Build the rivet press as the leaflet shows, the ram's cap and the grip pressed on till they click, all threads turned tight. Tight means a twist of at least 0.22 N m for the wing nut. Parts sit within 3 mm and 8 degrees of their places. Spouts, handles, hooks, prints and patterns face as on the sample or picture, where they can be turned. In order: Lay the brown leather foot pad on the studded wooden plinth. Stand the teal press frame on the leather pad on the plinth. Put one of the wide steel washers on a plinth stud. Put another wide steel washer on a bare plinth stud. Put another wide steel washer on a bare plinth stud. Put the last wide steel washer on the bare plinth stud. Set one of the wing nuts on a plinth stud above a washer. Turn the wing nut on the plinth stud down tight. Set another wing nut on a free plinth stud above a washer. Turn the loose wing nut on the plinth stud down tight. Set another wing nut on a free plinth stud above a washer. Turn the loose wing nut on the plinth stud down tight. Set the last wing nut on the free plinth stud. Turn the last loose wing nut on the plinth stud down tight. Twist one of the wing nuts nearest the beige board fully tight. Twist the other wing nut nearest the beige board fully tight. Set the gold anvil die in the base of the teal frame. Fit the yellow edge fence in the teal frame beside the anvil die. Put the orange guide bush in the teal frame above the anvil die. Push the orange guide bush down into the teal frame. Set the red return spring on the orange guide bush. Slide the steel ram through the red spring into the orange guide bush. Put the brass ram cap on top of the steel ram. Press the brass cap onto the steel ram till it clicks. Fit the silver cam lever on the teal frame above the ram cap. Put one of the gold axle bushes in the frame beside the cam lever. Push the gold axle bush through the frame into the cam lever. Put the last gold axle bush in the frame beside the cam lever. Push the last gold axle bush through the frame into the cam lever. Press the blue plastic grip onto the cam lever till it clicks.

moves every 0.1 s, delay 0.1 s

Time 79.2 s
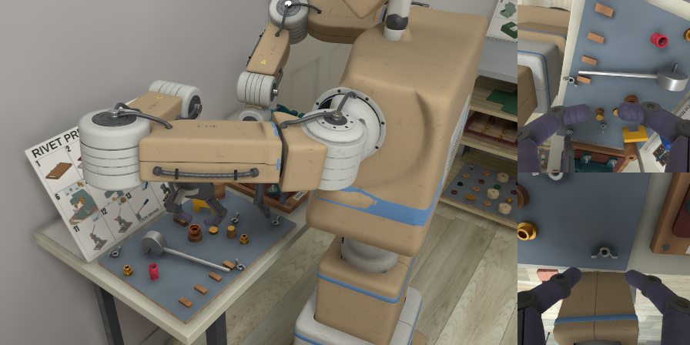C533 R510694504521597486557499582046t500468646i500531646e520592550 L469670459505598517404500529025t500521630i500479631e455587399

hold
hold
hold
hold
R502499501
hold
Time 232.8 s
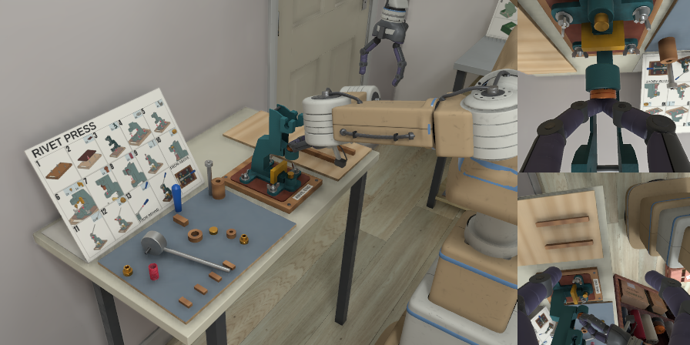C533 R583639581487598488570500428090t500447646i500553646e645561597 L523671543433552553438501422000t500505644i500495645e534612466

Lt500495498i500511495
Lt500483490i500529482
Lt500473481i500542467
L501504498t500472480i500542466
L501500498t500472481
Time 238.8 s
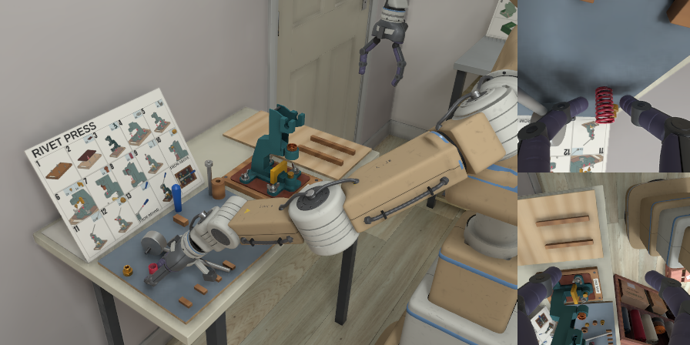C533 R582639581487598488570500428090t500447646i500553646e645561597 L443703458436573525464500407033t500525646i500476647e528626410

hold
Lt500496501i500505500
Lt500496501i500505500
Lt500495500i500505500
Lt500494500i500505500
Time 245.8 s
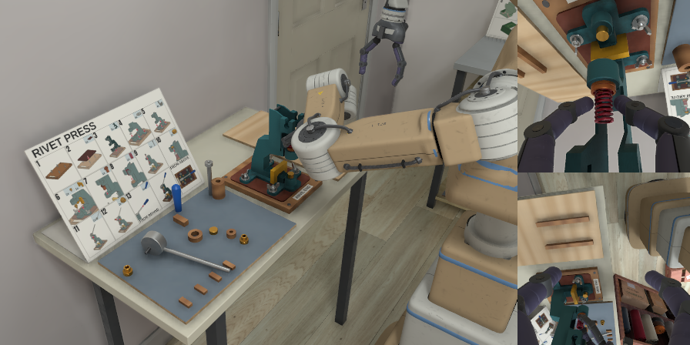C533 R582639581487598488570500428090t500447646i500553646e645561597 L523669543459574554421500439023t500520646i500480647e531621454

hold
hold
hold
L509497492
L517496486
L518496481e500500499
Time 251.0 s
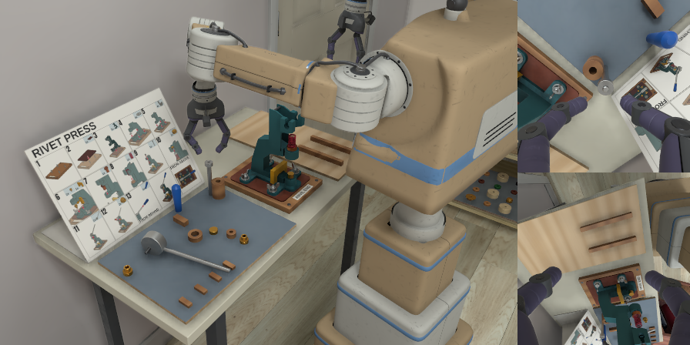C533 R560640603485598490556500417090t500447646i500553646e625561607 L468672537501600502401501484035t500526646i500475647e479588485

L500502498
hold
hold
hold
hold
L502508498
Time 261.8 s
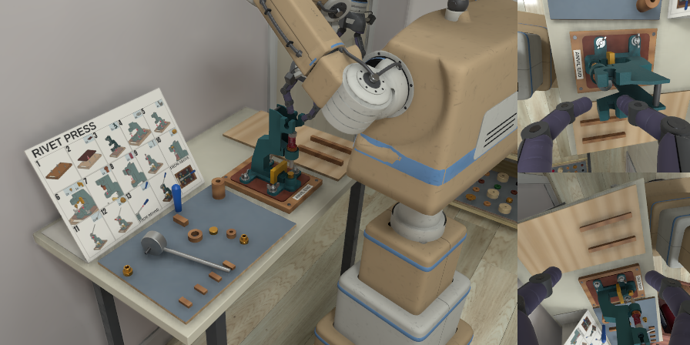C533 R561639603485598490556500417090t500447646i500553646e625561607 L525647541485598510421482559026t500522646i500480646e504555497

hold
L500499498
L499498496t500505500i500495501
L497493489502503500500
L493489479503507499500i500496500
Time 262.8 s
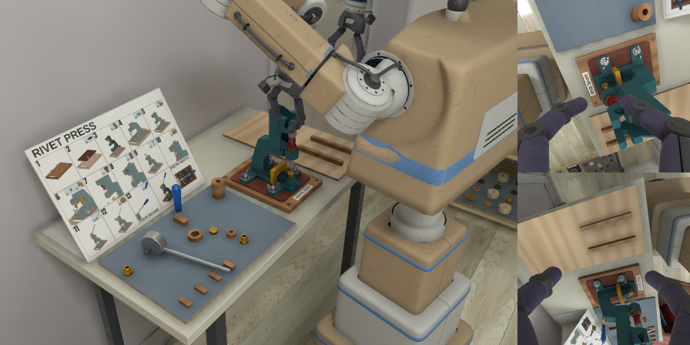C533 R560639602485598490556500417090t500447646i500553646e625561607 L514647525493599515440484578035t500526646i500475646e489554480

L462537475494523498500e474528475
L463537475493523498500
L463536476493523499500
L463537476494519500500
L463539476495514500500
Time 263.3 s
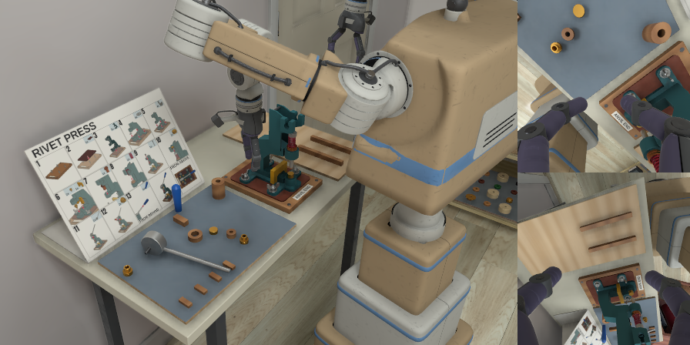C533 R560639602485598490556500417090t500447646i500553646e625561607 L494667512503600504476496597035t500526646i500475646e475569466

L465540476497504501500e489533486
L467540478499494502500e490537484
L469540478500486502500e492536482
L472538481500482503500e494532486
L481531487500486503500e498528492
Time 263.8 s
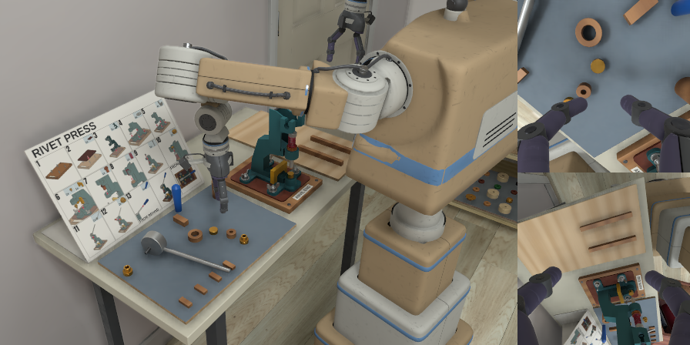C533 R560639602485598490556500417090t500447646i500553646e625561607 L476689500502600500470501596035t500526646i500475646e470586457

L491523493500492502500e500522496
L497511497e500513499
L500502500
hold
L502497501501500500500
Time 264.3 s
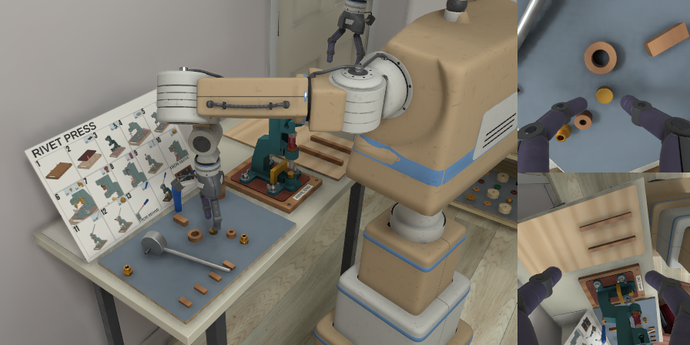C533 R560639602485598490556500417090t500447646i500553646e625562607 L471698497500600500461500592035t500526646i500475646e469595454

hold
hold
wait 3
L502498501
hold
hold
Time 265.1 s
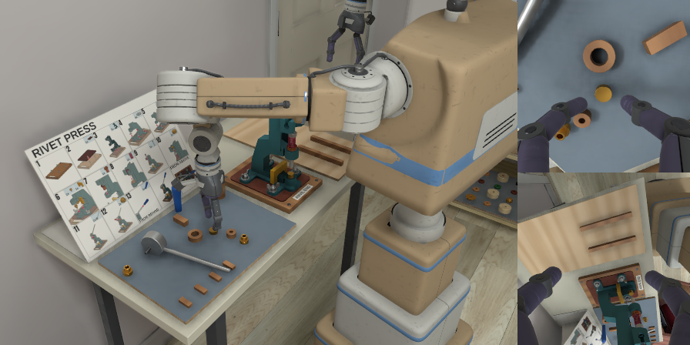C533 R560639602485598490556500417090t500447646i500553646e625561607 L472698497500600500460500592035t500526646i500475646e469595454

hold
L502507499
L502516499
L502517499
L501513499
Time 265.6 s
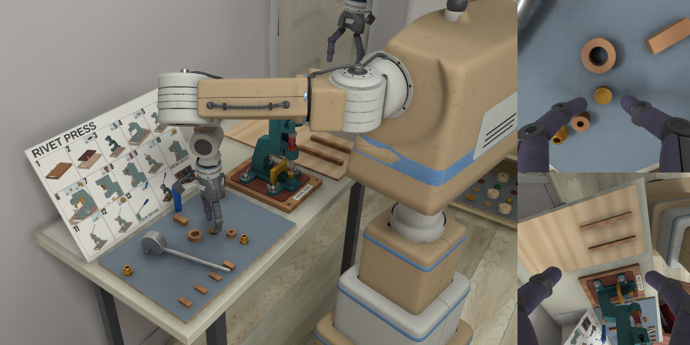C533 R560639602485598490556500417090t500447646i500553646e625561607 L472701498500600500461500592035t500526646i500475646e469597455

L501506499
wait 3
Li500500501
hold
hold
Lt500495500i500504500
Li500505500
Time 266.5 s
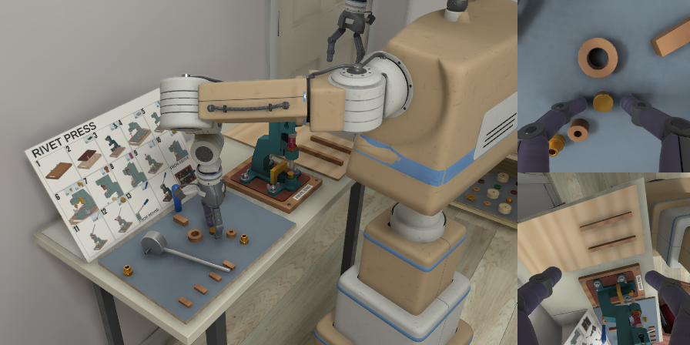C533 R560639602485598490556500417090t500447646i500553646e625561607 L472705498500600500461500592035t500526646i500475646e469599456

Lt500495500
L501500499t500495500i500505500
Lt500495500i500504500
Lt500494500i500504500
Lt500494500i500504500
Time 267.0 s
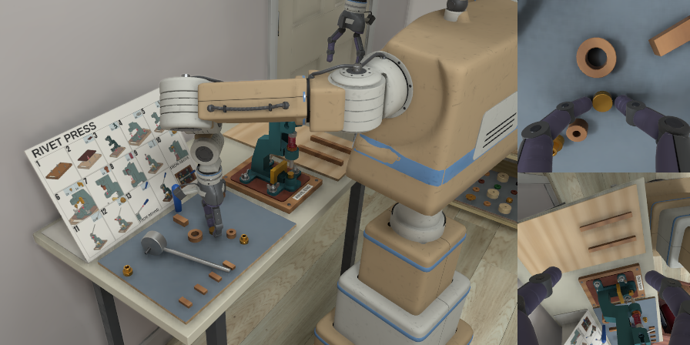C533 R560639602485598490556500417090t500447646i500553646e625561607 L472705498500600501461499592022t500519646i500480646e469599456

Lt500494500i500504500
Lt500497499i500502499
Lt500494497i500509497
Lt500490495i500515494
Lt500489495i500516494
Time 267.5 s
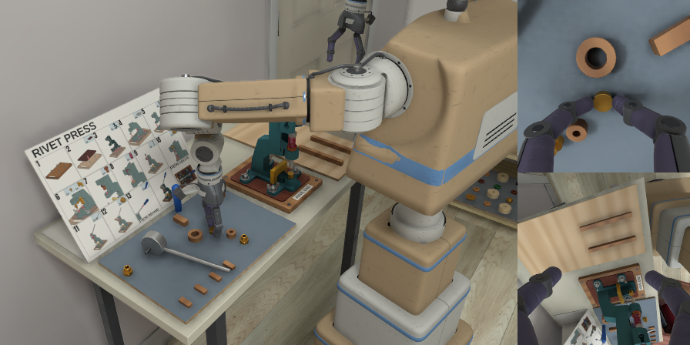C533 R560639602485598490556500417090t500447646i500553646e625561607 L472705498500600501461499592018t500517646i500482646e469599455

hold
L501499499
hold
hold
L503487500500499500500
L507475502
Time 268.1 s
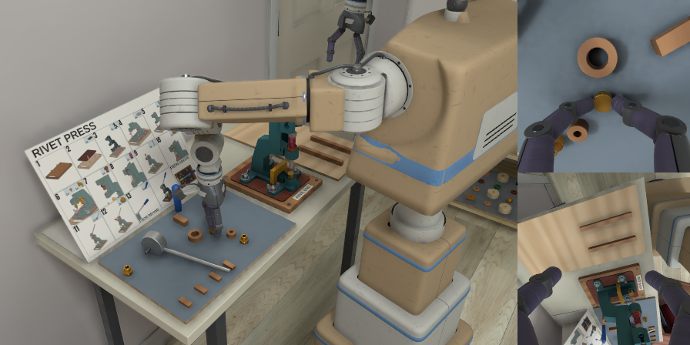C533 R560639602485598490556500417090t500447646i500553646e625561607 L472704497500600500460500592016t500516645i500483646e469600456

L517464509502497498500
L529459517503495496500
L536455521503494495500
L538453523502493495500e503477515
L537453525501492496500e505474522
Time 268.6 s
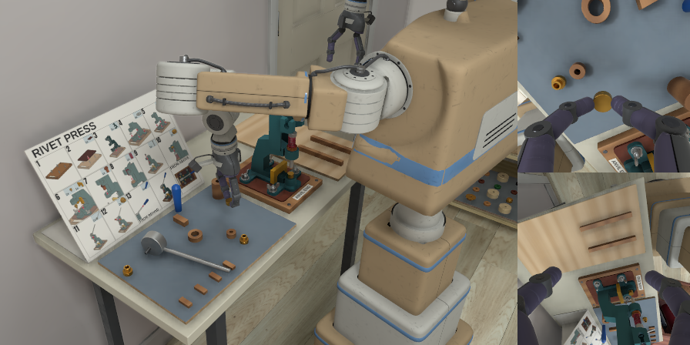C533 R560639602485598490556500417090t500447646i500553646e625561607 L485684505505600505453498588016t500516645i500483646e469591455

L536454527500491497500
L536453530498489498500e512470534
L536454531497487498500e519463538
L535454533496486498500e526461540
L534454534495485499500e532461541
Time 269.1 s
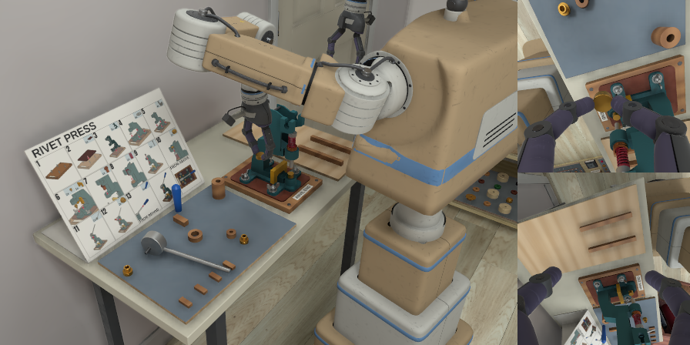C533 R560639603485598490556500417090t500447646i500553646e625561607 L503661521508600505437501577016t500516645i500483646e475575470

L534456535495485500500e537464539
L533461535496487501500e541468536
L530474533498491503500e540479534
L526487530500494506500
L516504519501497505500
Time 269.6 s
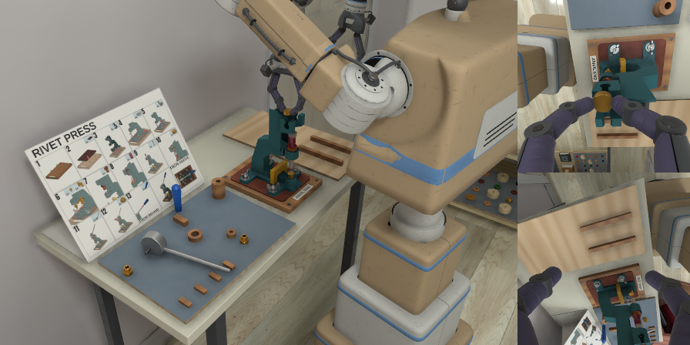C533 R560639603485598490556500417090t500447646i500553646e625561607 L520642540504600499421504561016t500516645i500483646e494557490

L508513509501498503500
L502511501
L500503498501500500500
hold
hold
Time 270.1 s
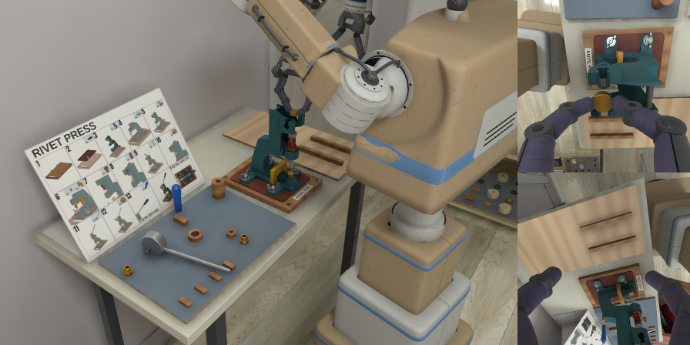C533 R560639603485598490556500417090t500447646i500553646e625561607 L523646544500600500419500559016t500516645i500483646e500559497

hold
hold
L499499498
L499499497
hold
L500499498
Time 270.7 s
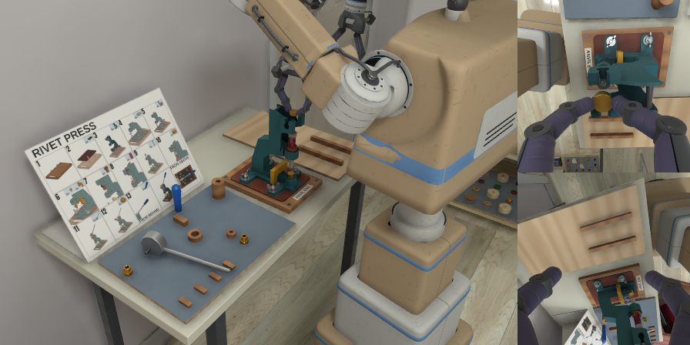C533 R560639603485598490556500417090t500447646i500553646e625561607 L522646544500600500419500559016t500516645i500483646e500559497

hold
hold
L500507498501500501500
L500515498502500502500
L500520497503500504500
L501520497504500505500
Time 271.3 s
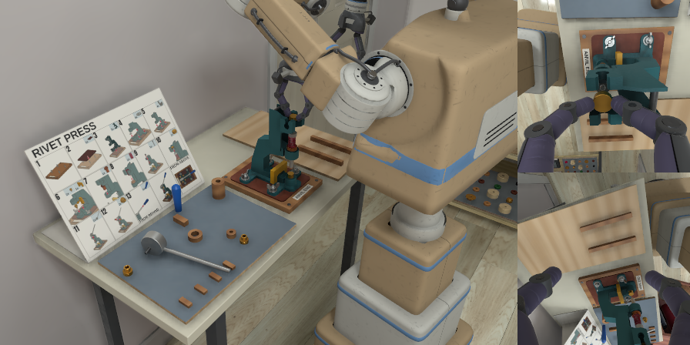C533 R560639603485598490556500417090t500447646i500553646e625561607 L522651543498600502419497559016t500516645i500483646e499561497

L502517498504500504500
L502512498503500503500t500491497i500516494
L501509498
L500506498501500501500
hold
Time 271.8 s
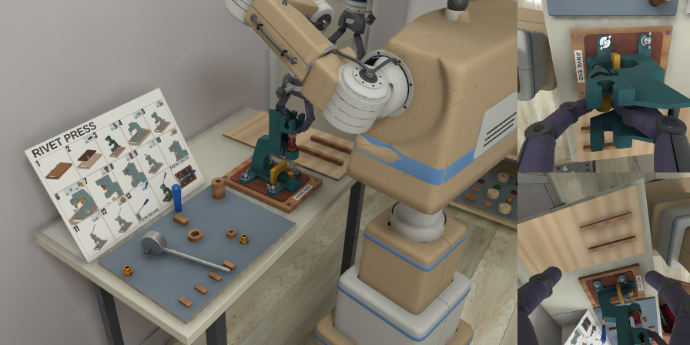C533 R561639603485598490556500417090t500447646i500553646e625561607 L523659543492599506420490559016t500516646i500483646e499565500

hold
hold
Lt500494498i500508497
Lt500499500i500501500
Lt500502500i500498500
Lt500503500i500497500
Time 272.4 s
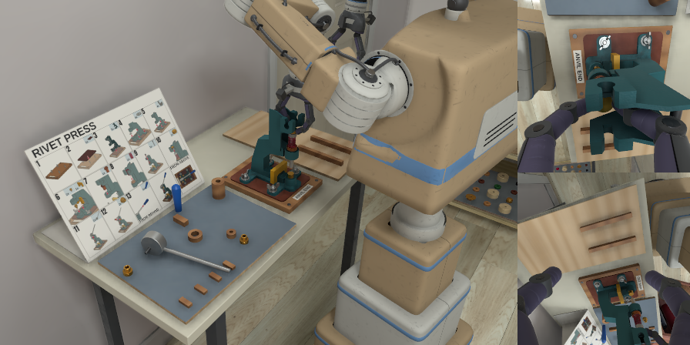C533 R561639603485598490556500417090t500447646i500553646e625561607 L523659543492599507420489559017t500517646i500483646e499566500

hold
hold
Lt500501500
Lt500501500
Lt500501500i500499501
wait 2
L499493499497500497500
L498488499496500494500
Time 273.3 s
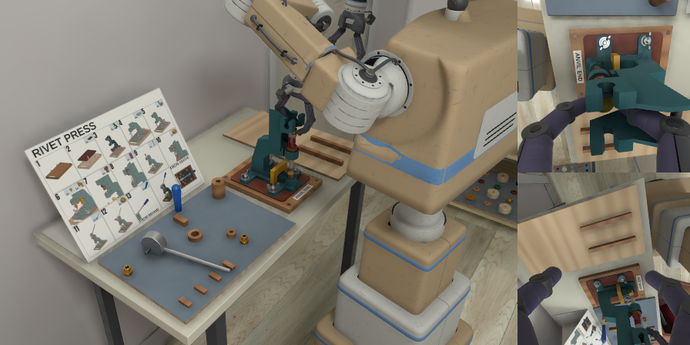C533 R560639603485598490556500417090t500447646i500553646e625561607 L523659543492599507420489559025t500521646i500479647e499566500

L498490499497501495500
hold
hold
L501498498
Lt500494500i500505500
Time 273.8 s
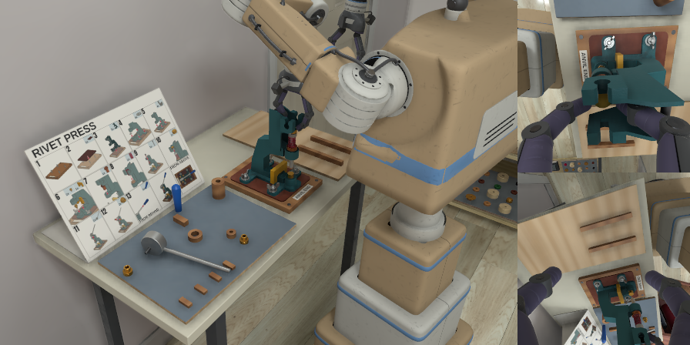C533 R560639603485598490556500417090t500447646i500553646e625561607 L522656543498600502420497560025t500521646i500479647e498565499

L500499499
L500500499t500494500i500505500
L500500498t500494500i500505500
Lt500494500i500505500
Lt500494500i500505500
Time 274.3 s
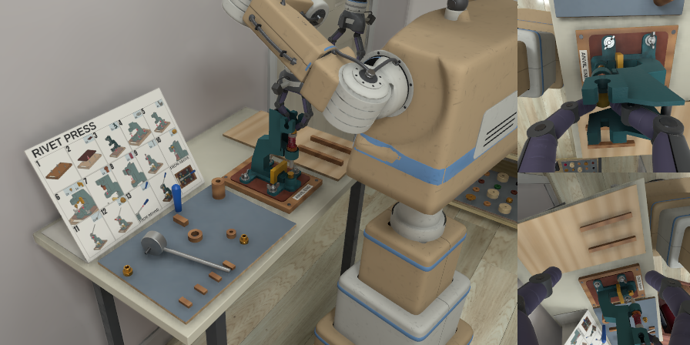C533 R560639603485598490556500417090t500447646i500553646e625561607 L522656543498600502420497560014t500515646i500484647e498565499

Lt500494500i500506500
Lt500495500i500506500
Lt500497499i500505498
Lt500496497i500507496
hold
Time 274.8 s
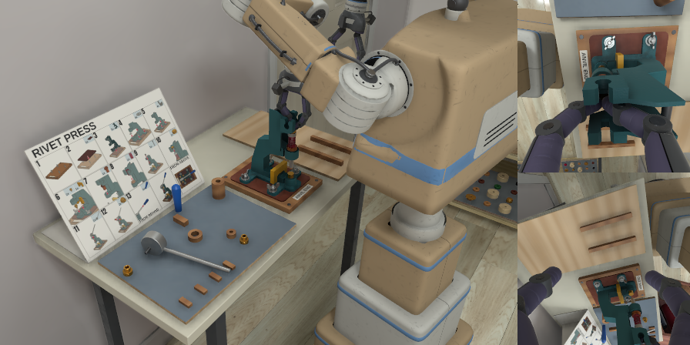C533 R561639603485598490556500417090t500447646i500553646e625561607 L522656543498600502420497560000t500506646i500491647e498565499

Lt500496499i500505499
hold
Li500505499
hold
L500502499500499501500
L500505499
L499507498500500500500
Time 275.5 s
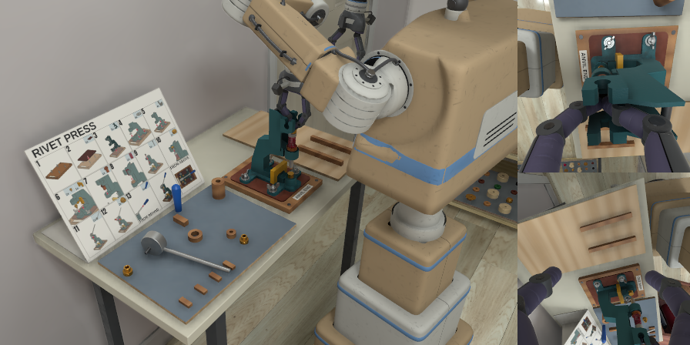C533 R560639603485598490556500417090t500447646i500553646e625561607 L522656543497600502420496559000t500505646i500492646e498565499

L498509498t500487494i500518491
L498512498t500486493i500520490
L499515498
L500514497t500486493i500521490
Lt500486493i500522489
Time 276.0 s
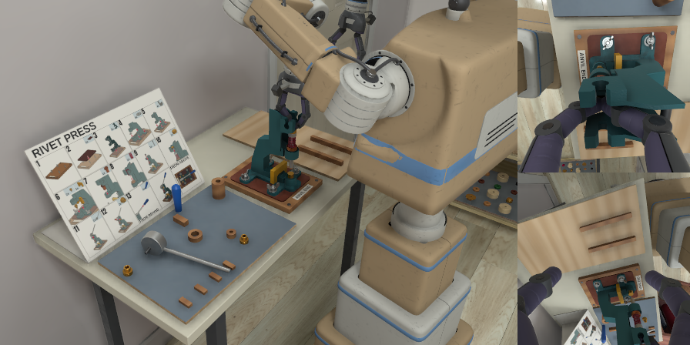C533 R561639603485598490556500417090t500447646i500553646e624561607 L522657544497600503420496559000t500504645i500493645e498566499

L500514497t500485493i500523489
Lt500484492i500525488
L500513497i500526487
L501509497t500483491i500527486
L501503497i500528485
L501499497t500482490i500529484
L501495497t500481489i500529483
